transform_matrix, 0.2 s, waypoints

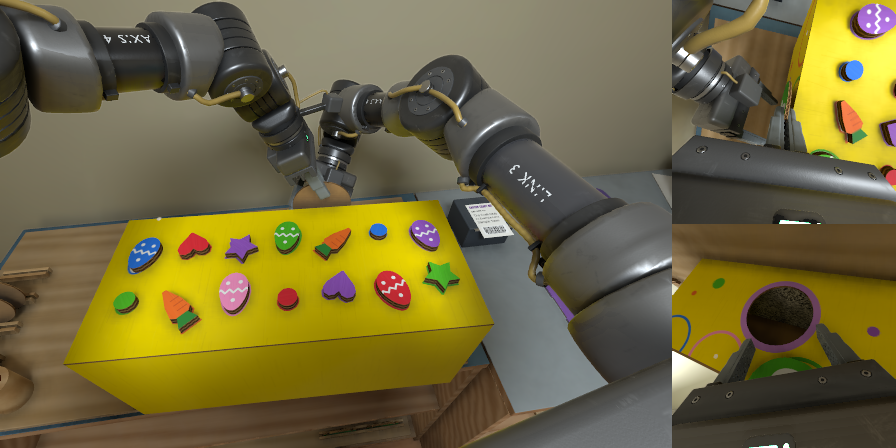R 588 -124 177, -54 52 -66, -19 -84 -50, 86. L 562 -141 282, -9 -39 -91, -98 22 0, 3. Base. Head -18 47. Camera 126 -25 672, 65 -21 -73, -31 -95 0
right matrix: 0.819 -0.191 -0.541 0.588 0.143 -0.845 0.515 -0.124 -0.556 -0.499 -0.665 0.177; gripper: 0.086
left matrix: -0.197 -0.976 -0.090 0.562 -0.893 0.216 -0.394 -0.141 0.404 0.003 -0.915 0.282; gripper: 0.003
base: 0.000 0.000 0.000
head: -0.316 0.817

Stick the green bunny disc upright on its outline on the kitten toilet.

left matrix: -0.197 -0.976 -0.090 0.556 -0.894 0.216 -0.394 -0.150 0.404 0.003 -0.915 0.277; gripper: 0.000
